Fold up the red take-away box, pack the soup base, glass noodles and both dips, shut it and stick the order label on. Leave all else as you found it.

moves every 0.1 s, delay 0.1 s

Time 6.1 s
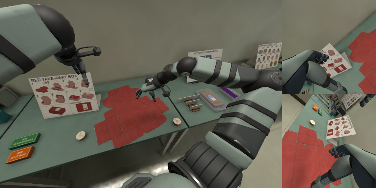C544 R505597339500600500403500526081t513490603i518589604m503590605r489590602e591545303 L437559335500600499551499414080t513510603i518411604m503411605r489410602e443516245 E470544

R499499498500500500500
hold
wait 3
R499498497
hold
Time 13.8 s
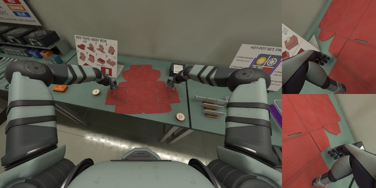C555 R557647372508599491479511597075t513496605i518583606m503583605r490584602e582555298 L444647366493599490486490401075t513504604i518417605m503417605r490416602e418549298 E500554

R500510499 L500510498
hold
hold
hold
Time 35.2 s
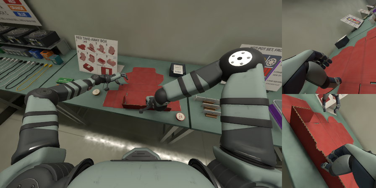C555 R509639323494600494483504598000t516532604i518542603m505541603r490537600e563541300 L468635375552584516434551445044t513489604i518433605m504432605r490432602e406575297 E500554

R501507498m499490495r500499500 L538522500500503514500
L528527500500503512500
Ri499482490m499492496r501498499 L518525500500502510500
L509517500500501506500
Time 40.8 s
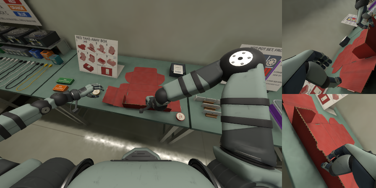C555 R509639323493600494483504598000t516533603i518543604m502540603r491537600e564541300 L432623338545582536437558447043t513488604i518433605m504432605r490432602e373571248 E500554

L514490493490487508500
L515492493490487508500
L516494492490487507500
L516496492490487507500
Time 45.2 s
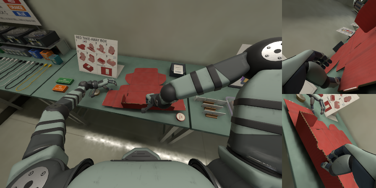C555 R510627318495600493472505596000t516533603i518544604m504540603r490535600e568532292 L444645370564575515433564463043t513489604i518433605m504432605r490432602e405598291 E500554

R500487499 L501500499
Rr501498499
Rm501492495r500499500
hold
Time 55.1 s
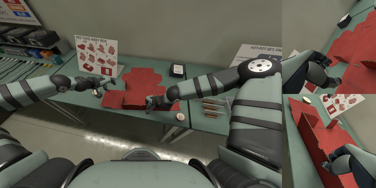C555 R509639322487599492463502593000t517535603i517545604m504540604r490536601e578546297 L451619344513598516451520415044t513489605i518433605m504432605r490432602e384553270 E500554

L506499467489484506500
R501500499 L505499469490486506500
L503499481493491504500
L501499493
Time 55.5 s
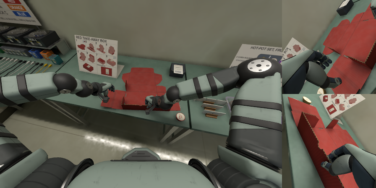C555 R509639322487599492463502593000t517535603i517545604m504540604r490536601e578546297 L452618330502600503470503405044t513489605i518433605m504432605r490432602e390542272 E500554

Rm501491494
hold
hold
hold
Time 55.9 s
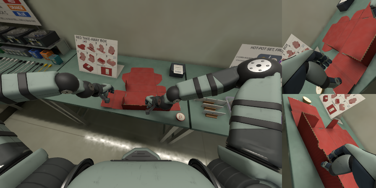C555 R509639322487599492463502593000t517535603i517545604m503540603r490536601e578546297 L452618329500600500473500404044t513489605i518433605m504432605r490432602e392540273 E500554

Rt500518491i500489495m501496497 L518504493
Rt500499500i500499500m501500500 L535510488498500499500e526494526
Ri499500500m500501500r500501500 L543513487497501498500
Ri499501500 L543513487498501498500
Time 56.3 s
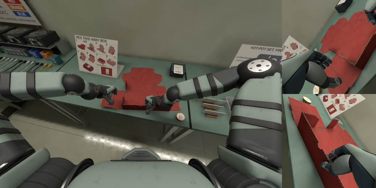C555 R509639322487599492463502593000t518533603i518545605m504540603r490536601e579546297 L459620327501600499473499404044t513489605i518433605m504432605r490432602e397538278 E500554

Rt500501499m500501500r500502500 L542512487498500498500
Ri500502500m500502500r500502500 L542512486498500498500
Rt499497499i500505500m499506500r500506500 L541511486498501498500
R501496499501499500500t497491500i500511500m499513501r500511501 L538511487498501498500
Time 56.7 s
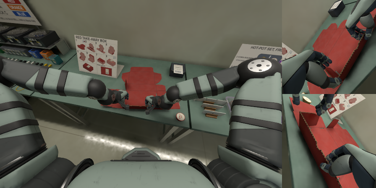C555 R509639322487599492463503593001t518531603i517547605m503542604r490538601e578546297 L476626321503600495473497404044t513489605i518433605m504432605r490432602e414535289 E500554

R504480497503498501500t495486501i500513500m500514501r499520502 L524507492
R508464495506496503500t496487501i500513500m501515501r500515501 L509503496499500499500
R513468495510492504500t498488501i500512501m501513501r500514500
R516482497513490505500i500509501m500511501r500510500
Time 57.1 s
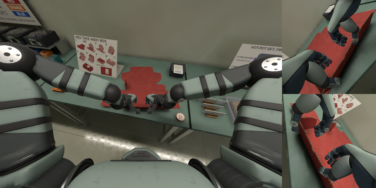C555 R510631321485599496460498592027t514519604i517560605m503557604r490556602e583542292 L486629318505600493472495404044t513489605i518433605m504432605r490432602e425535294 E500554

R519493502514490506500i500504500r500510500
R521497507514489506500m500503500r500506500
R523498506514489505500
R525497502515489505500
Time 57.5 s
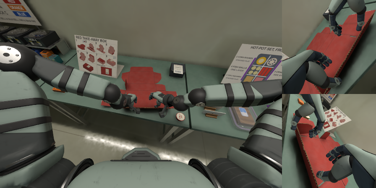C555 R517626323478597510450479584043t513512605i517568605m503567605r490566602e603551282 L486629318505600493472495404044t513489605i518433605m504432605r490432602e425536294 E500554

R525497496515489506500 L499499498
R526497493515489506500
R526498488515490506500
R525498484515490505500
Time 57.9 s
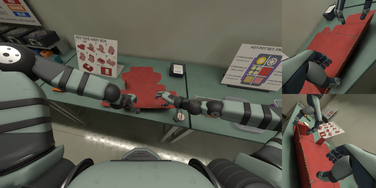C555 R528625324466590528439456566044t513511605i517568605m503567605r490568602e619566263 L486629318505600493472495404044t513489605i518433605m504432605r490432602e425535294 E500554

R522497479515489505500
R519497475514489505500
R516498472514489506500
R512498472513490505500
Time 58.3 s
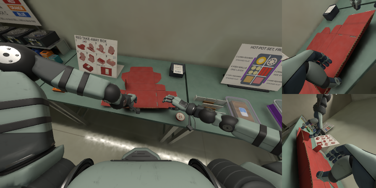C555 R537623317455580539436441548044t513511605i517568605m503567605r490568602e625577241 L486629318505600493472495404044t513489605i518433605m504432605r490432602e425536294 E500554

R507499481509494503500
hold
hold
hold
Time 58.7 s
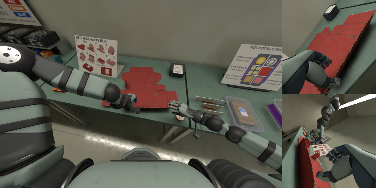C555 R541623309446571546435431531044t513511605i517568605m503567605r490568602e624582229 L486629319505600493472495404044t513489605i518433605m504432605r490432602e425536295 E500554

hold
hold
R498498498 L499499498
L498499498
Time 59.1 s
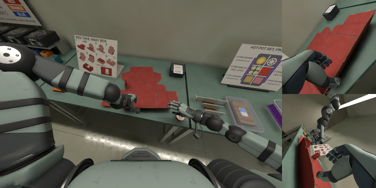C555 R541623309446571545435431531044t513511605i517568605m503567605r490568602e624582229 L486629318505600493472495404044t513489605i518433605m504432605r490432602e425536295 E500554

R498499499
hold
hold
hold
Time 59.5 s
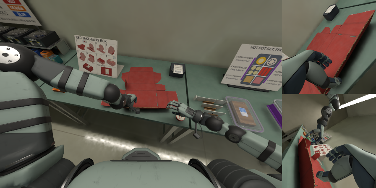C555 R541623309446571545435431531044t513511605i517568605m503567605r490568602e625582229 L486629318505600493472495404044t513489605i518433605m504432605r490432602e424535294 E500554

L499514497t500497500i500503500m500503500r500503500
L498527496t500495500i500505500m500505500r500505500e506521514
L498529499500499500500i500505500r500505500e505523514
L499522503t500495500i500505500m500505500r500505500e503519510
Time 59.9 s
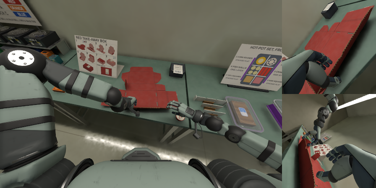C555 R541623309446571545435431531044t513511605i517568605m503567605r490568602e624582229 L485636317505600493472495404038t513486605i518436605m504436605r490435602e426540297 E500554

L499513502t500496500i500505500m500505500r500505500e501512506
Lt500496500i500505500m500505500r500505500e499505502
Lt500496500i500505500m500505500r500505500
Lt500495500i500505500m500505500r500505500
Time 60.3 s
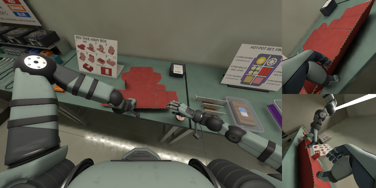C555 R541623309446571545435431531044t513511605i517568605m503567605r490568602e624582229 L485641318505600493473495404028t513482605i518441605m504441605r490440602e426545300 E500554

Lt500495500i500505500m500505500r500505500
Lt500495500i500505500m500505500r500505500
Lt500495500i500506500m500505500r500505500
Lt500495500i500506500m500505500r500505500
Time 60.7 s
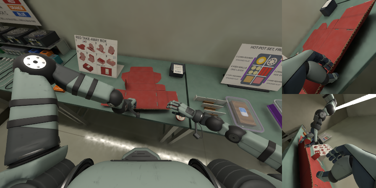C555 R541622309446571545435431531044t513511605i517568605m503567605r490568602e624582229 L485640318505600493473495404016t513476605i518447606m504448605r490447602e426545300 E500554

Lt500495500i500506500m500505500r500505500
Lt500495500i500507500m500505500r500505500
Lt499500500i500501499m500505500r500505500
Lm500505500r500505500
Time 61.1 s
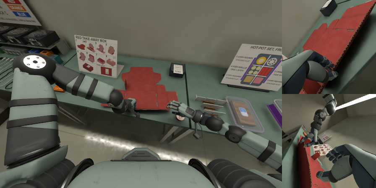C555 R541622309446571545435431531044t513511605i517568605m503567605r490568602e624582229 L485640318505600493473495404007t513473605i518451607m504454605r490454602e426544300 E500554

Lt501483494i499513495m500503498r500506500
Lt504467485i498520492m500506496
L499500500t506459475i498526487m501511492
L499499504t504465479i497527486m501512493
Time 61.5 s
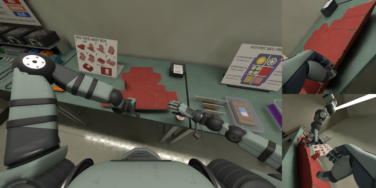C555 R541622309446571545435431531044t513511605i517568605m503567605r490568602e625582229 L486640319506600494473496404000t514467603i519454606m504455605r490459603e426544300 E500554

R498502501500499501500 L499498509t503469481i496527485m499512493r501507496
R495514508501497502500 L499499511r501506497
R492526516503495503500 L498501511t503468480
R494529523503494503500e490485573 L498505508t503467479r501502499
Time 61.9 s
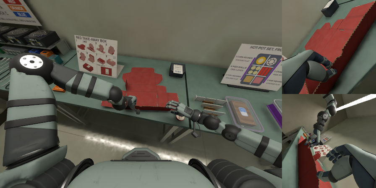C555 R540626311443569544436429529044t513511605i517568605m503568605r490568602e625580235 L486639323506600494473495404000t515467603i518456605m507457604r489462601e425544300 E500554

R497524527502493503500e486496562 L498509503
R501511533500494503500 L498510499m497509495
R502500540498494502500 Lt504466478i498523487m497507496r501504498
R495495544496492500500
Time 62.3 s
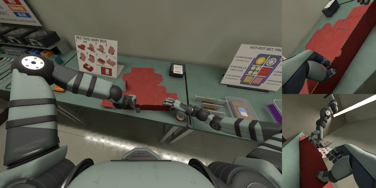C554 R539634324436566539437426521044t513511605i517568605m503568605r490568602e620577261 L486639325506600494473496404000t515466603i518457605m507458603r490462601e425545300 E500554

R483494543495490499500
R471495534494488498500t498500500
R464497524493486497500
R459499511494486496500t498501500
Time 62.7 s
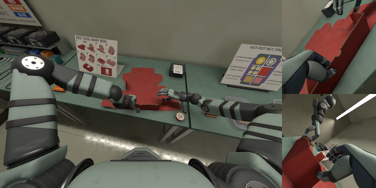C555 R530633339432569523432428516045t514510605i517568605m503568605r490568602e610576278 L486639325506600494472496404000t515466603i517456605m503459602r490462601e425545300 E500554

R456501499496487496500t498501500
R459502486498487495500t498502500
R465504477499487495500
R475504473499489496500t500502500
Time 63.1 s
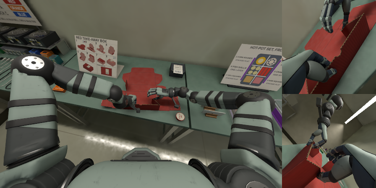C555 R514633336434575505425434506045t511511605i517568605m503568605r490568602e599574290 L486639325506600494472496404000t515466603i517456605m503459602r490462601e425545300 E500554

R484504475500492498500e496497504
R492502485500496499500t502501499
hold
Rt502500500
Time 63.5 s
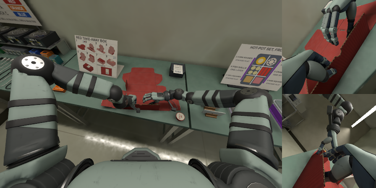C555 R508635328436577499423436499043t511512604i517568605m503568605r490568602e597572293 L486639325506600494472496404000t515466603i517456605m503459602r490462601e425545300 E500554

Rt502500500
hold
Rt502500500
hold
Rt502499501
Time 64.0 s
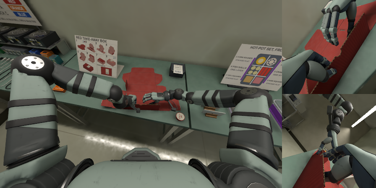C555 R508635328436577499423436499043t512512604i517568605m503568605r490568602e597572293 L486639325506600494472496404000t515466603i517456605m503459602r490462601e425545300 E500554

Rt501499501
R501500502500501500500
R511497516500506502500
R522495531500511503500
